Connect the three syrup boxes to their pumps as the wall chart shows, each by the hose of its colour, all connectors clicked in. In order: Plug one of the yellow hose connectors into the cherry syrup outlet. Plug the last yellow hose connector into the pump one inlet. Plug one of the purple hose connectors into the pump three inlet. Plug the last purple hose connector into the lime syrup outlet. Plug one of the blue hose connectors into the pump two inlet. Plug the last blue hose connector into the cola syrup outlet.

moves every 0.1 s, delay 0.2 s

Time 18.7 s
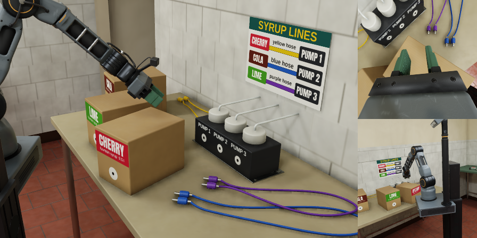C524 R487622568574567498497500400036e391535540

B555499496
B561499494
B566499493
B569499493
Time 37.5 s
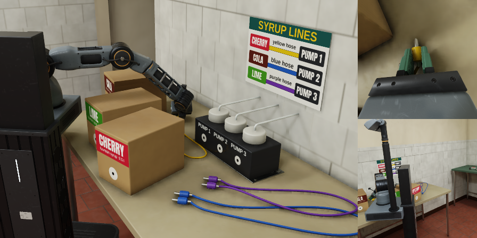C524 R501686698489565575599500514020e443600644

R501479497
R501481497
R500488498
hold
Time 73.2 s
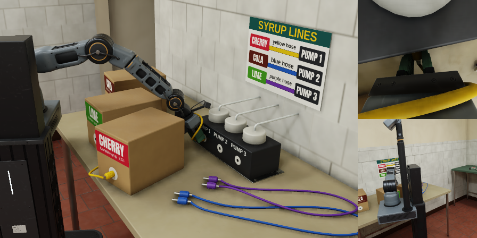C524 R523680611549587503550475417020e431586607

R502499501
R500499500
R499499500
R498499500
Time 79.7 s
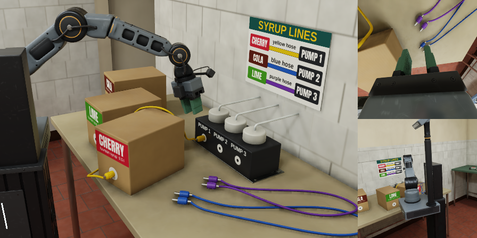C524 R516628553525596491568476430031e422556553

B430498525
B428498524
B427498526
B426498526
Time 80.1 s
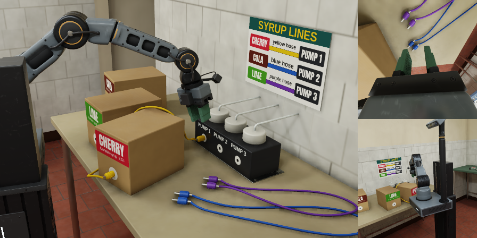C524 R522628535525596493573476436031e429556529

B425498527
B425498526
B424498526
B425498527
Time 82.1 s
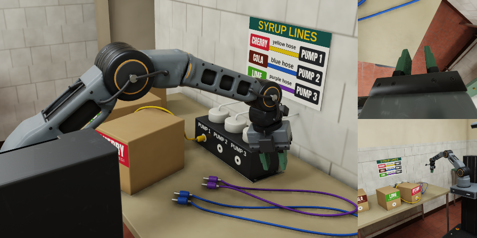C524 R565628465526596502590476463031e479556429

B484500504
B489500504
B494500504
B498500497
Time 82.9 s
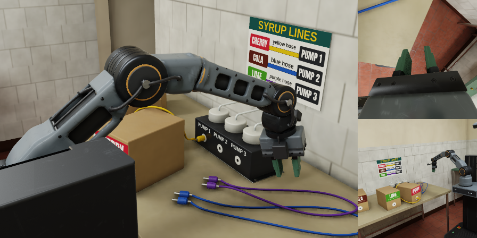C524 R571628457526596501589476462031e484556422

B500500444
B500500454
B500500472
R500500501 B502500488
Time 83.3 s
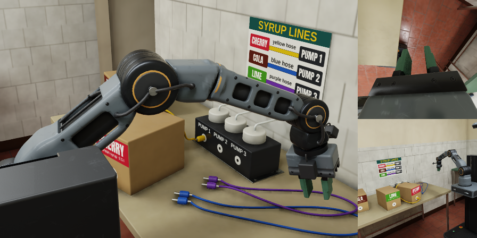C524 R582628431526596496581476446031e491556412

R499500502 B508500491
B517499480
B528499465
R500500500 B538498454
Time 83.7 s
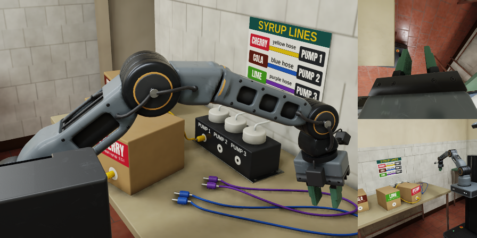C524 R583628428526596495579476443031e491556412

R500500500 B546498445
B553497436
R500500499500501500500 B558496430
B561496425
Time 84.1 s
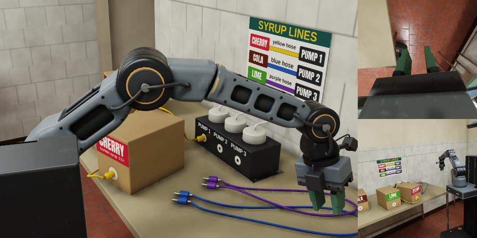C524 R582628421525596492569476432031e489556419

B561496425
B560496426
B557496429
B553497435
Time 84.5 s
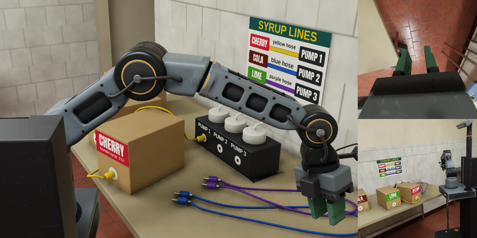C524 R578628412522596485549476416031e487556434

B546497444
B538498454
R500500500 B528499466
B518499480
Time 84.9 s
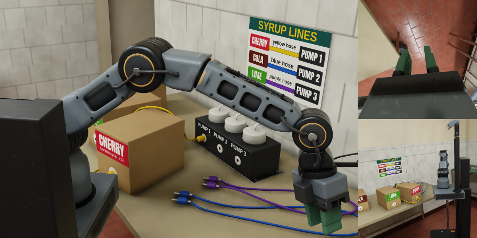C524 R575628406519596482535476410031e488556442

R501500500 B507499491
R501500500500499500500
R500500500
hold
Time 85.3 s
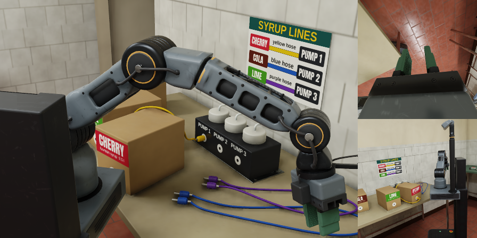C524 R574628406519596481532476408031e489556446

hold
hold
hold
hold
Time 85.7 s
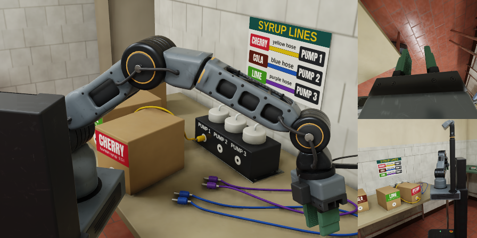C524 R574628406519596481532476408031e489556446

hold
R500501507501497500505
R500502515501493501500
R501503523502489501500
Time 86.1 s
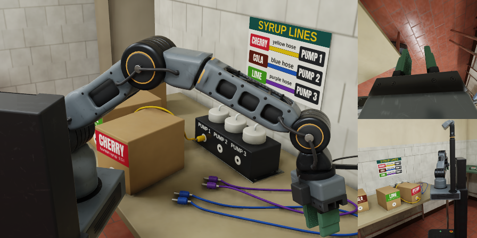C524 R574628406519597482533477409031e489556446

R501504530503485501500
R501505539504481501500
R500506548504477501500
R498507554504475500500
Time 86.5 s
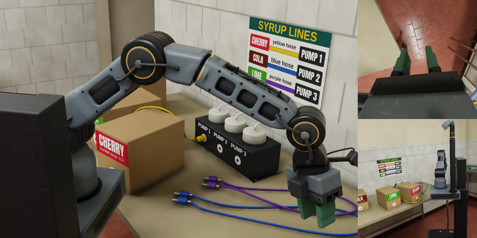C524 R574630419520597490552481417036e489553450

R497508557505474500500
R496508558506474500500
R495509559506473500500
R493510559506473500500
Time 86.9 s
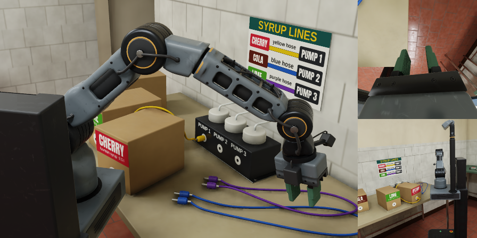C524 R574633443521598505580485441036e488550457

R491511559506474501500
R489511559507474502500
R487512559507474502500
R485513558507474502500
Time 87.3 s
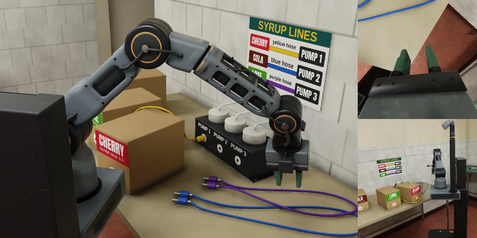C524 R571638468515597521596490475036e489550465

R483514558507474503500
R482515557507474503500
R480515555506474504500
R479515553506474504500
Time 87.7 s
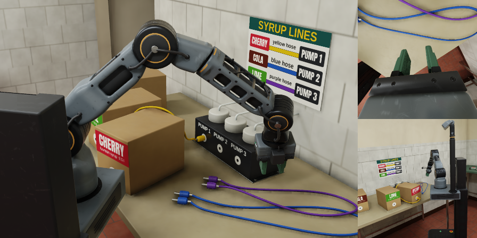C524 R565643490503595532599494508036e490552471

R477517552506474504500
R477518550506474504500
R476519548505474505500
R475520546504474505500
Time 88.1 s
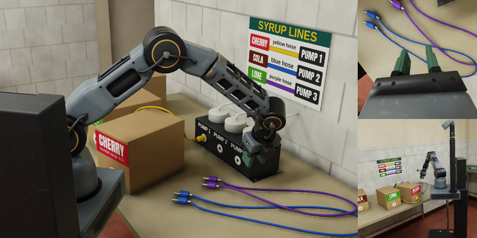C524 R555651516482591538587497549036e495559483

R475521544504474504500
R475522541503474504500
R475524537502474504500
R478525532502476504500
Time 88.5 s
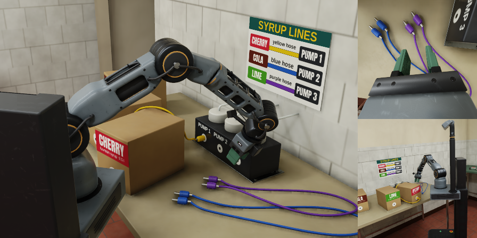C524 R545660535462587531561498579036e498569494

R481525525501479503500
R485524517501482503500
R489521512500485502500
R493518506500489502500
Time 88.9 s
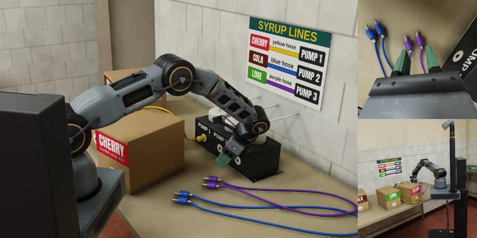C524 R537670546449584518533499594036e500582504

R496514503500493501500
R498508501500496500500
hold
hold
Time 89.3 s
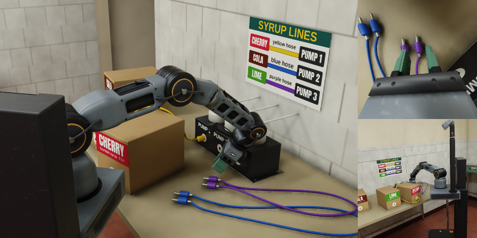C524 R535676548446583512521500598036e500588507

hold
R500500500
hold
R500500501
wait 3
R499508500500500498492
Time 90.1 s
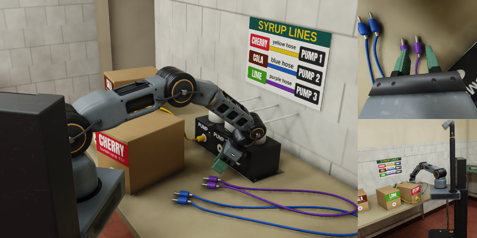C524 R535676549446584512521500598036e500589508

R498515501499499496500
R497519501499499495500
R497519500499499495500
R498518499
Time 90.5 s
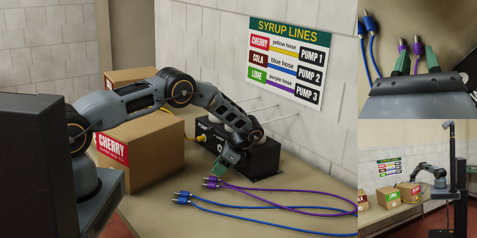C524 R534682549450586510520500598031e500590509

R498515500
R498512501
R499508501
R499505500
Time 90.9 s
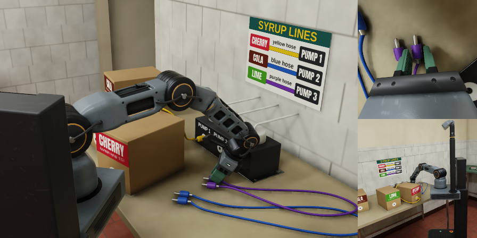C524 R534688549452587509519500598028e500592509

hold
hold
R500502500500500500472
hold
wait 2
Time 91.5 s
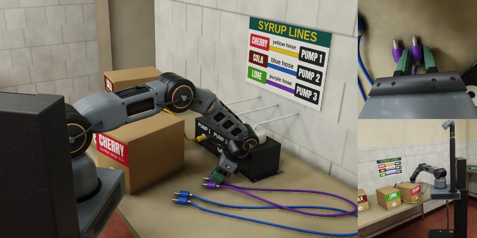C524 R533689549452587509519500598028e500594510

hold
hold
R499501501
R500497501
R501491501
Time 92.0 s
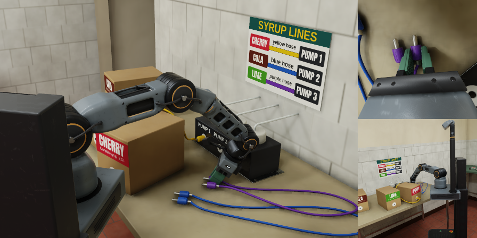C524 R533689549452587509519500598020e500594510

R502484500
R503480499
R504479499
R503481499
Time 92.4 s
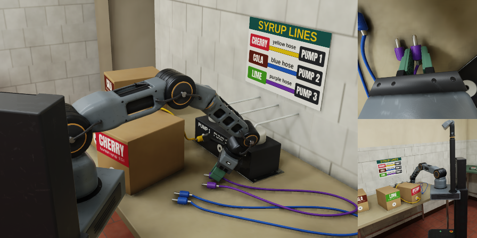C524 R534683549452587509519500598020e499590509

R502488499
hold
R500500500
hold
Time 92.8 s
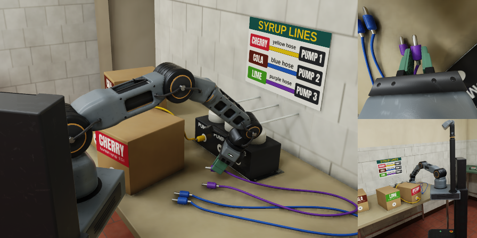C524 R535678548452587509519500598020e499586508

R500500500500501500500
R500499501501504499500
R501498502502507499500
R501496503502511500500
R501495504503514500500
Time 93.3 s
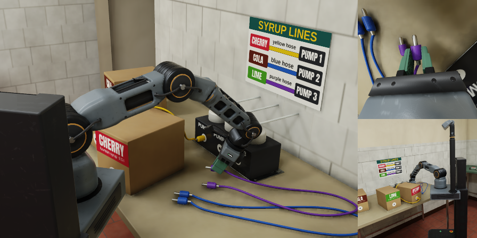C524 R535678549453588513525499597020e499585508

R502493505504518500500
R503493506504522500500
R503492506504524500500
R504492506504524500500
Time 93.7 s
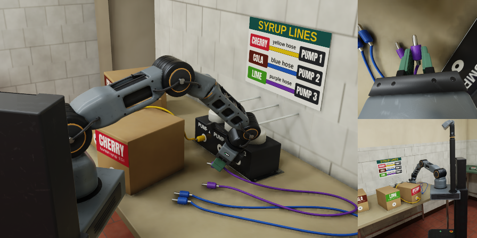C524 R536675551459587529549494587020e498579505

R504492506504525500500
R505493506503525500500
R505493505502525500500
R505494505502524500500
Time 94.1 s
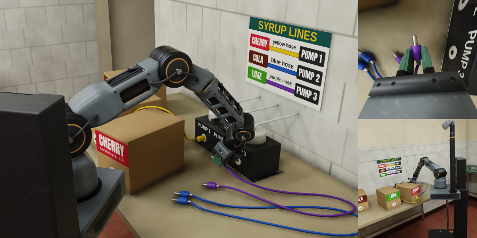C524 R537673553471585545574490566020e497573503

R505495506501524499500
R506496506500525499500
R506498506500525499500
R506499505500525499500
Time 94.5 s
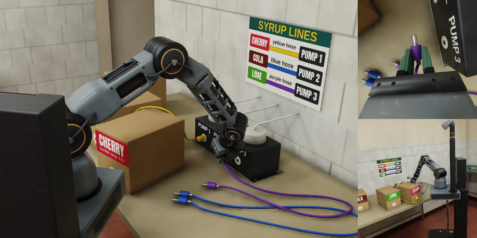C524 R540670556493584554595489531020e493566502

R506501505499524499500
R505502506497524498500
R504504505497523497500
R504505504496522497500
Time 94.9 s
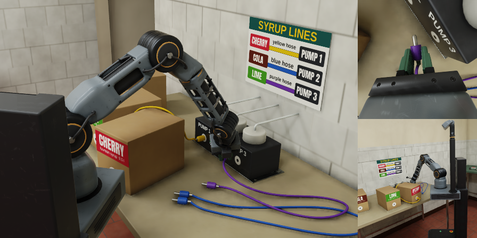C524 R543670558514585551599487495020e490563504

R503507503496521496500
R502507503496519495500
R501506502496515495500
R500504500497510497500
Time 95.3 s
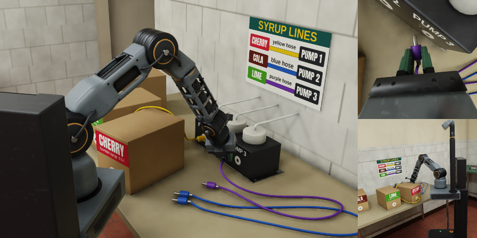C524 R544673560531586541593481469020e487563508

R499504499497507498500
R499504500498507497500
R500504501499507497500
R500504501499509496500
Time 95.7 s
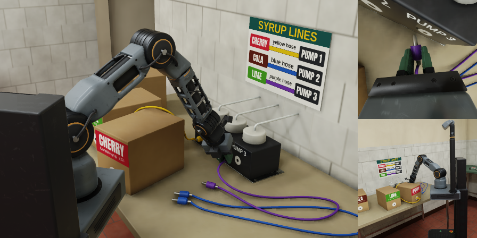C524 R544675560541586530586475455020e485564512

R499506500499515494500
R498508500499519492500
R499508500501521493500
R500505500502519494500
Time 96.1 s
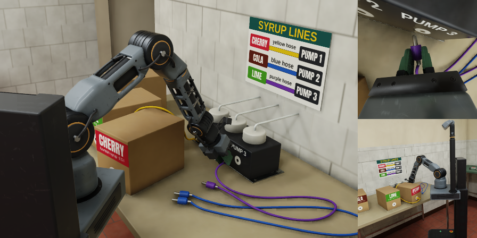C524 R544677560553582520573467440020e483567517

R500503500502516496500
R500502500502513497500
R500501499502510498500
R500501500502506498500
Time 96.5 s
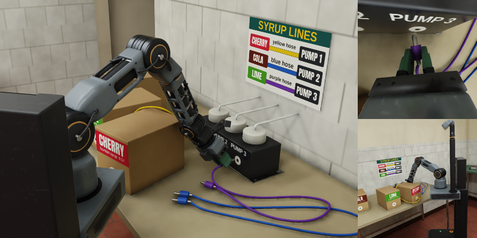C524 R544679560562578508553465423020e481570521

R500500500501503499500
hold
hold
hold
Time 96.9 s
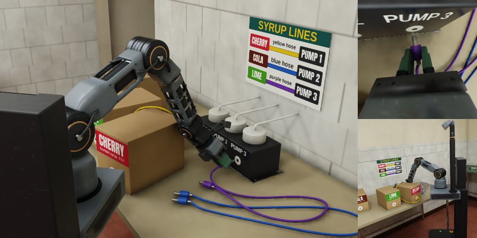C524 R544679560564577505548465419020e481571522

R503499500498501503500
R506499501497502505500
R506499502498502504500
R504500503
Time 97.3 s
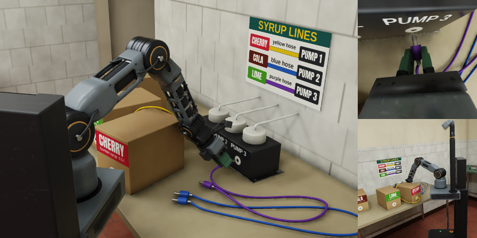C524 R545679560562579503548465420020e481571522

R504500503
R504500503
R505499503
R505499503
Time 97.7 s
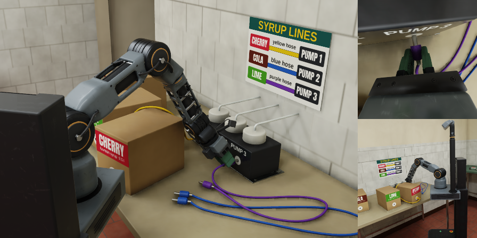C524 R548679561560580502548466419020e482572522

hold
hold
hold
R504499503
R507499505
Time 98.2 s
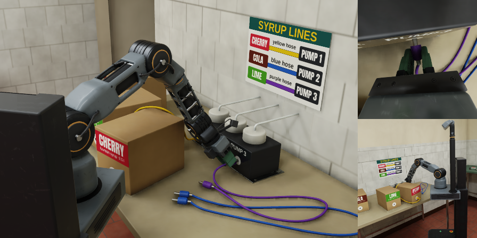C524 R549679562559580501548466419020e482573522

R509499506
R509499506
R510499507501499500500
R511499507
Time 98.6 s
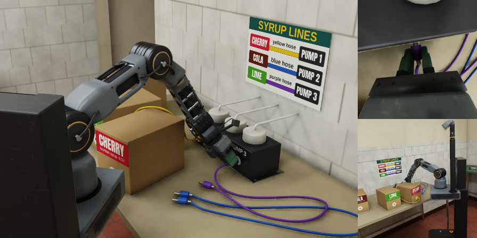C524 R550679563559580501548466419020e483575522

R509499506
hold
R506500504
R503500502
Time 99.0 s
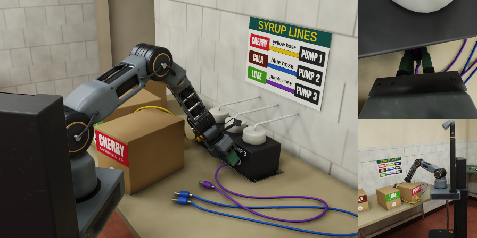C524 R551679563558581501549466420020e484576522

R501500501
R500500500
hold
R499499500
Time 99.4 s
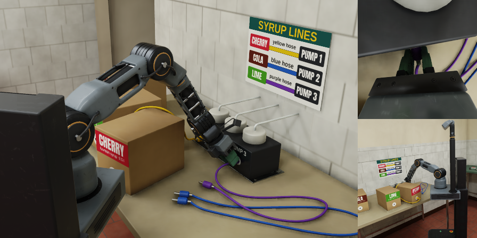C524 R551679563559581502549466419020e483575522

hold
hold
R499499500500500499516
hold
hold
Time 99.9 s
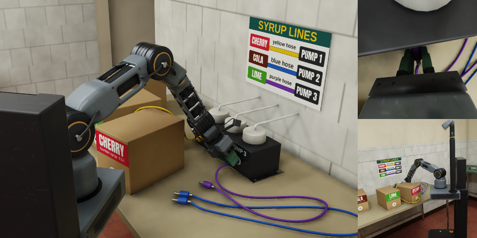C524 R551679563559581502549466419020e483575522

hold
R501501500
hold
R499496500
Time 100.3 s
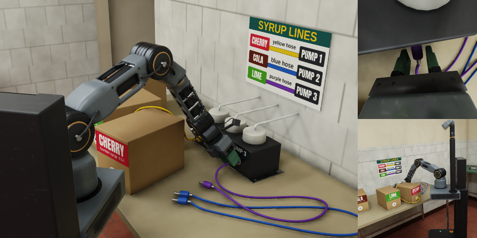C524 R551679563560580502548466419036e483575522

R495490500
R490483500
R485477500
R485477501500496501500
